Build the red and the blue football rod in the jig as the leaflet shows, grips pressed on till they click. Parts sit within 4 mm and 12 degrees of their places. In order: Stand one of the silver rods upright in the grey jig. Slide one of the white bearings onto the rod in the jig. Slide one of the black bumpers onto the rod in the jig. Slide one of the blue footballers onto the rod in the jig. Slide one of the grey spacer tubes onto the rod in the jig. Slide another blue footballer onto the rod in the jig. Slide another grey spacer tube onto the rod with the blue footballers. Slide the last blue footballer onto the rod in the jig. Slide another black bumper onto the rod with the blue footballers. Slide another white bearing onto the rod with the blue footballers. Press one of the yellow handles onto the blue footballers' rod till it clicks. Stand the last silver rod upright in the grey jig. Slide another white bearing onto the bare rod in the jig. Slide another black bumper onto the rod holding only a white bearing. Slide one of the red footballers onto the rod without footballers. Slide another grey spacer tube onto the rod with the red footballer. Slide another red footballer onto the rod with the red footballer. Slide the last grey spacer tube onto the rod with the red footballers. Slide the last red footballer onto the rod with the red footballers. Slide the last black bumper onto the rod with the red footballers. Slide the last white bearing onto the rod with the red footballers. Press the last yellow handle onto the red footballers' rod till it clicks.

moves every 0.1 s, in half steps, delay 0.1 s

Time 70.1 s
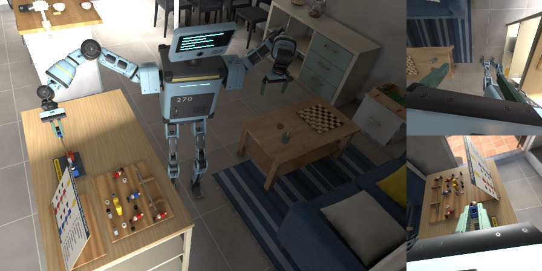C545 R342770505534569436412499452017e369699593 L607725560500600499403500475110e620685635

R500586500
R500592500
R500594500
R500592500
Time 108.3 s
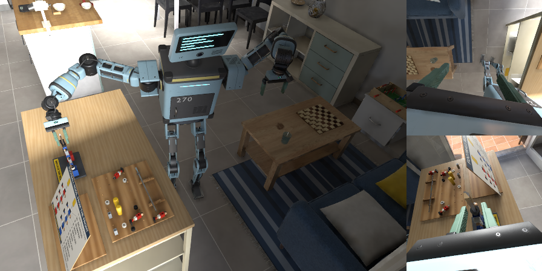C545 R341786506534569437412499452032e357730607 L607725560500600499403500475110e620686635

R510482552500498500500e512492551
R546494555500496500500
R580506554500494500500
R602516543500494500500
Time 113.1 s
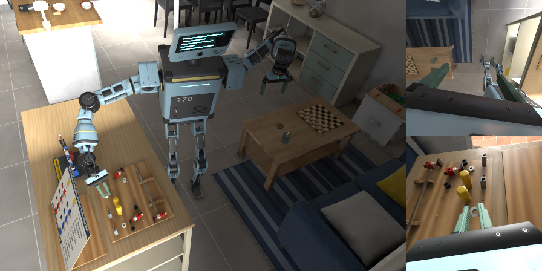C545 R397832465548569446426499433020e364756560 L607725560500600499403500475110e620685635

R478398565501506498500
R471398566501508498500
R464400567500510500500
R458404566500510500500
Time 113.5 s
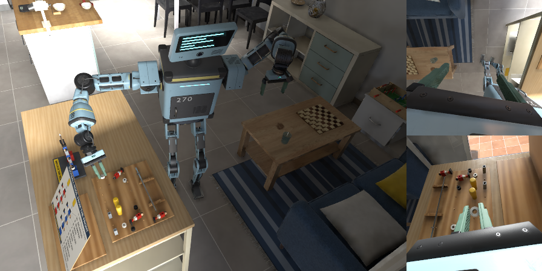C545 R392810479544569443422499438020e357739579 L607725560500600499403500475110e620685635

R449406564501508498500
R442406560501508498500e507458589
R434410554500508500500e510470581
R426412548500510500500
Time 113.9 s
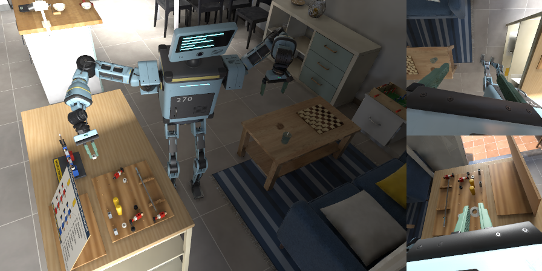C545 R381788493540569440417499444020e357726599 L607725560500600499403500475110e620685635

R418416542500508500500
R411418533500508500500
R404426525501508498500
R404436516
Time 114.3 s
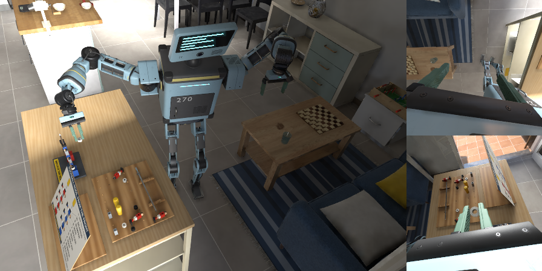C545 R366772502536569438414499449020e360721611 L607725560500600499403500475110e620686635

R413456507500502500500
R430478500
R456502498
R481522497
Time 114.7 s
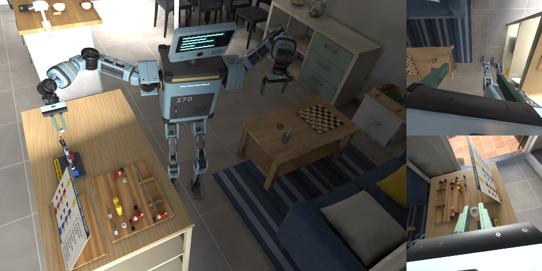C545 R346760505535569437412500452020e359723609 L607725560500600499403500475110e620686635

R494526499
R498522499
R500522500
R502518501
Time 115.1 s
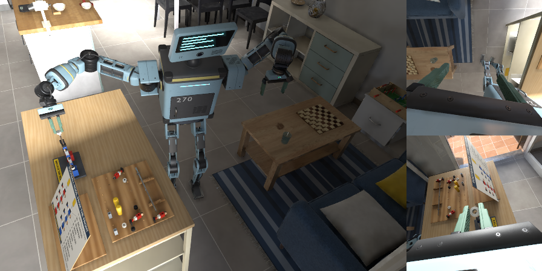C545 R342764505534569437412499452020e359724607 L607725560500600499403500475110e620686635

R500510500
R500504500
hold
hold
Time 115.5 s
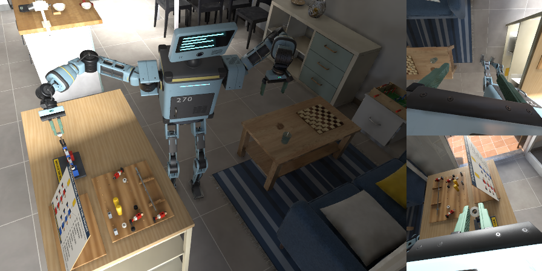C545 R342767505534569437412499452020e358725607 L607725560500600499403500475110e620686635

hold
R500520500
R500542500
R500560500
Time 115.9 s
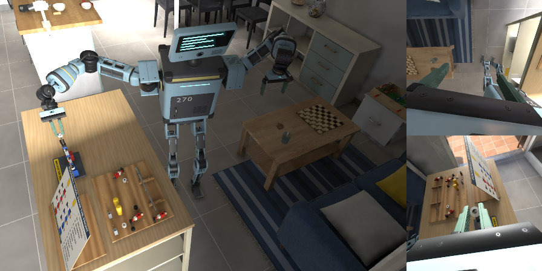C545 R342770505534569437412499452020e358725608 L607725560500600499403500475110e620686635

R500566500
R500554500
R500534500
R500516500
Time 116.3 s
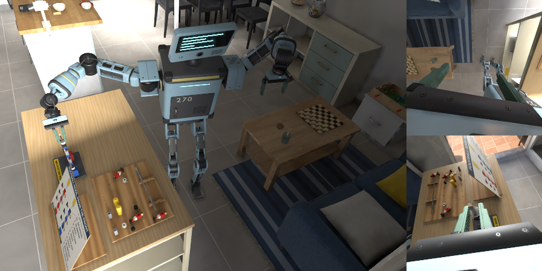C545 R342781505535569437412499452020e357729607 L607725560500600499403500475110e620686635

R500506500500500500513
hold
hold
hold
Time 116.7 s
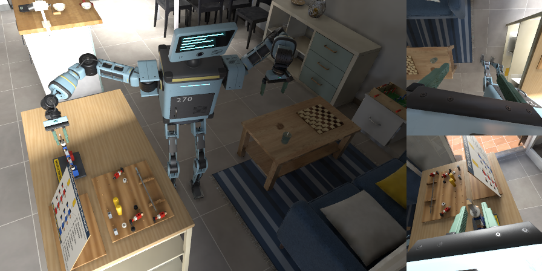C545 R342783505535569437412499452033e357730606 L607725560500600499403500475110e620686635

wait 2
R492490516
R483478529
R483460534
R490446529500500500506e508488529
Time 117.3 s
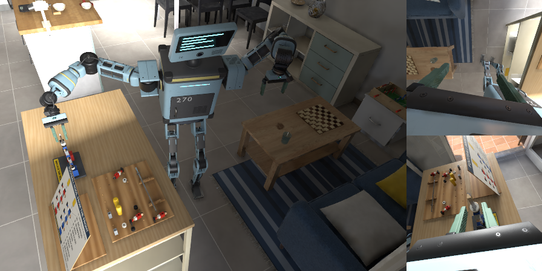C545 R340780509534569437412499452033e358729609 L607725560500600499403500475110e620686635

R506422514
R521402499
R534394486
R548396473
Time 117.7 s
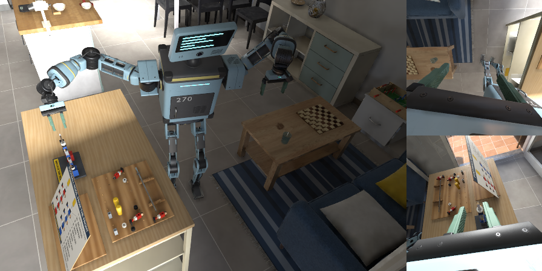C545 R342761511534569436412499452039e360724613 L607725560500600499403500475110e620685635

R558406460
R567422451
R578448439
R586474432
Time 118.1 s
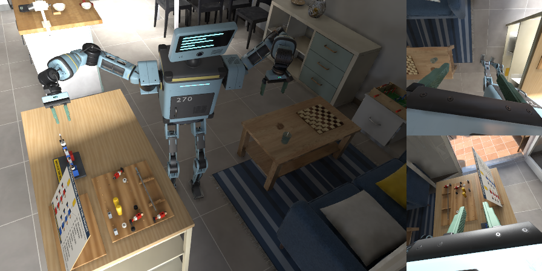C545 R355742502534570437412499452039e361715609 L607725560500600499403500475110e620685635

R588510428
R585538431
R577560436
R570574441
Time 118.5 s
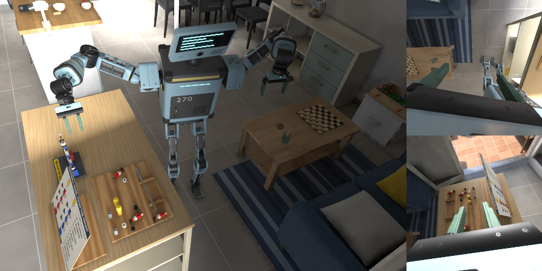C545 R372744488534570437412499452039e362712599 L607725560500600499403500475110e620685635

R565584448
R558592451
R555598454
R551602457
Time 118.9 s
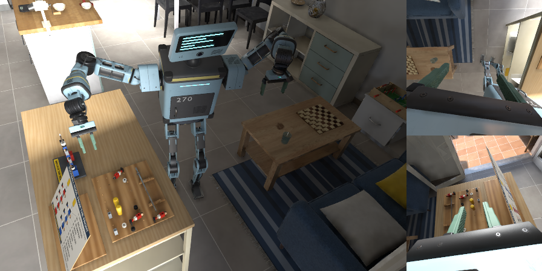C545 R389765475534570437413499452039e361715586 L607725560500600499403500475110e620685635

R547602461
R543602464
R537594467
R531586473
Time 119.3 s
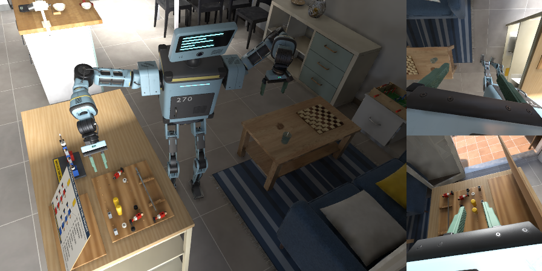C545 R400787466534570437413499451039e361726573 L607725560500600499403500475110e620685635

R525582477
R523580478e506652488
R523580478
R529576474
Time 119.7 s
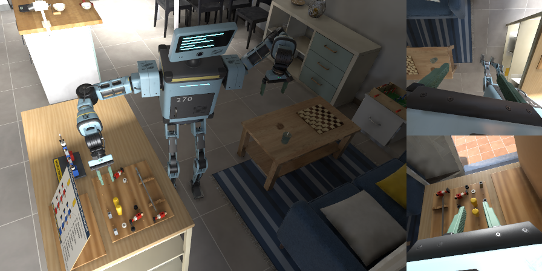C545 R406805460534569437413499451039e361753568 L607725560500600499403500475110e620685635

R527586478
R522576484
R513556491
R505530494
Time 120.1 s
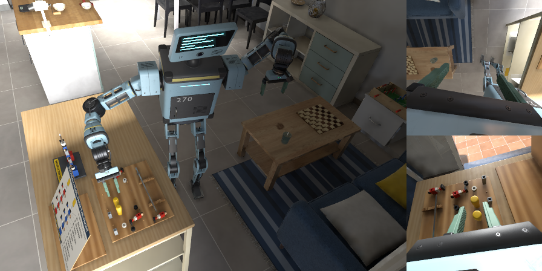C545 R411821457534569437413499451039e367773564 L607725560500600499403500475110e620686635

R503512499
hold
hold
hold
hold
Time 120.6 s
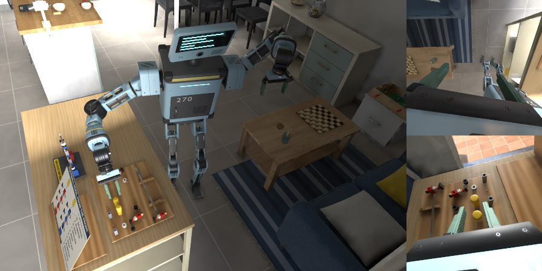C545 R411824456534569437413498451039e369775563 L607725560500600499403500475110e620685635

R500518500
R500538500
R500550500
R500550500
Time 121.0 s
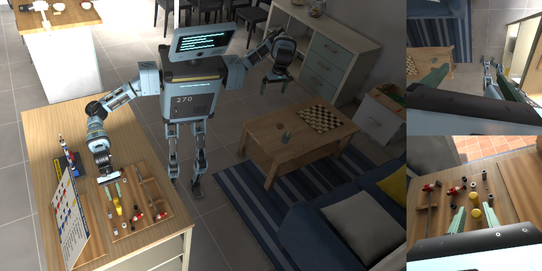C545 R411830456534569437413498451039e370778563 L607725560500600499403500475110e620686635

R499544502
R500530500
R500514500
hold
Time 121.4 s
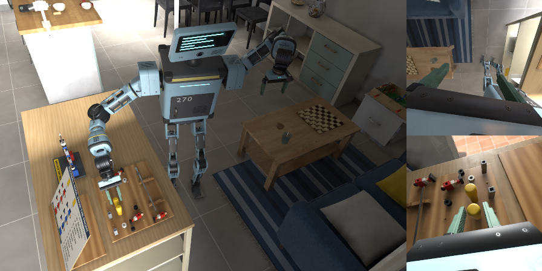C545 R411838456534569437413498451039e372782563 L607725560500600499403500475110e620686635

R500500500
R500500500500500500461
hold
hold
hold
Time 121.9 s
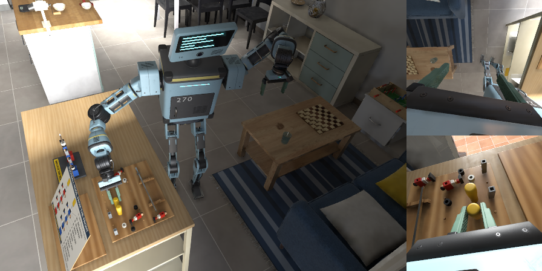C545 R411838456534569437413498451027e373783563 L607725560500600499403500475110e620685635

hold
hold
R500480500
R496456503
R484432510
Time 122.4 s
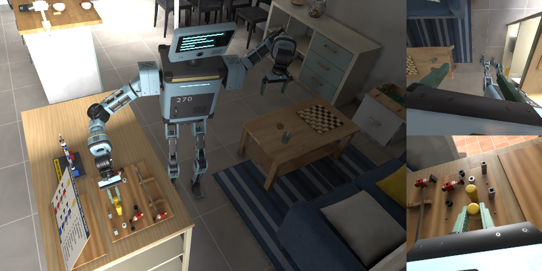C545 R411835456534569436413498451025e372782563 L607725560500600499403500475110e620686635

R473414518
R461402527
R454400533500500500500
R460414529
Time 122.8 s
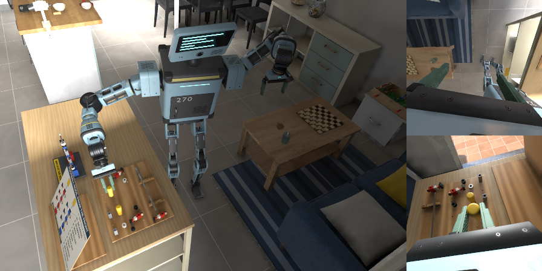C545 R404816461534569436413498451025e364766567 L607725560500600499403500475110e620686635

R469430525e488344501
R470438523e503374508 Le500500500
R460428527
R447424538
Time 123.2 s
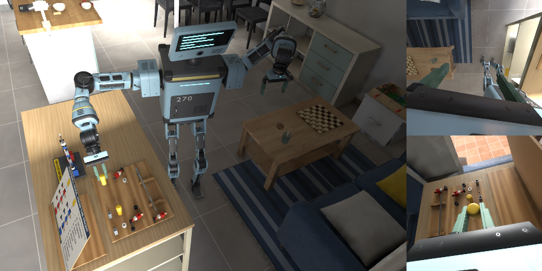C545 R398801465534569436413498451025e360734569 L607724560500600499403500475110e620685636

R440404539
R439414545
R434414545
R432414546
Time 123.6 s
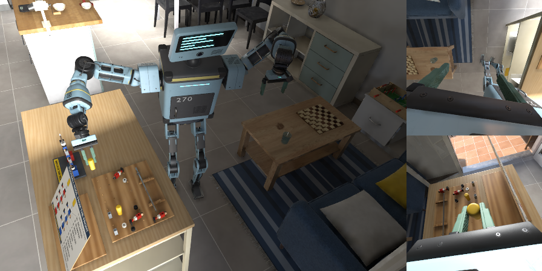C545 R385783475534569436412498452025e360720582 L607725560500600499403500475110e620686635

R430418550
R427420551
R425424551
R421430554
